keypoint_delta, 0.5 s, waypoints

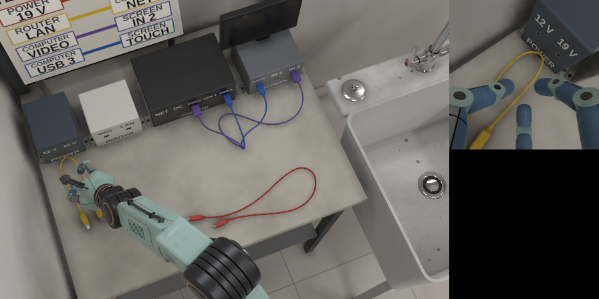R -333 1366 449, -54 69 47, 71 8 70, 26, tips 0 -21 147, 19 11 147, -18 10 146. Base. Camera 1454, 1 93 36, 100 -1 0

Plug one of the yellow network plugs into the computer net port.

R481513470536543456518535460t500500501i499500499m500501500 B500500500
